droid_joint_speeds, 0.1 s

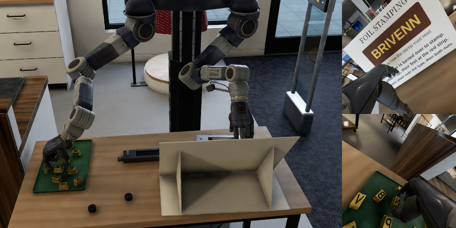R joints 65 62 -86 68 25 -90 102, 476 -537 26, 0 0 -100, -11 -99 0, 19, tips 15 23 124, 16 71 125, 6 43 75, -10 40 66, -22 39 60. L joints -75 45 81 112 -33 -78 -24, 472 116 110, 0 -1 -100, -100 0 0, 96, tips 15 12 123, 21 -106 124, 4 -106 125, -13 -107 122, -28 -104 102. Torso joints 637. Base. Camera 1561 -200 927, -84 6 -54, 8 100 -1

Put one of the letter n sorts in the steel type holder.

[0.01, 0.00, 0.00, 0.01, 0.00, 0.00, 0.00, 0.84, -0.001, 0.021, 0.000, 0.000, -0.015, 0.000, 0.000, 0.000, 0.000, 0.000, 0.000, 0.000, 0.000, 0.000, 0.000, 0.00, 0.00, 0.00, 0.00, 0.00, 0.00, 0.00, 0.00, 0.000, 0.000, 0.000, 0.000, 0.000, 0.000, 0.000, 0.000, 0.000, 0.000, 0.000, 0.000, 0.000, 0.000, 0.000, 0.000, 0.000, 0.000, 0.00]
